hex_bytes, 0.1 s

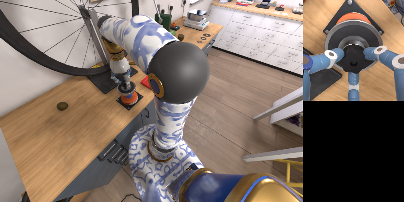R -145 398 397, -1 100 0, -45 0 -89, 33, tips 0 -24 146, 22 12 146, -21 12 146. Base. Camera 554, 0 83 56, 100 0 0

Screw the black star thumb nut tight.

8008008008067F3AD9E018008198007E77F27F381A7E77F3800800800
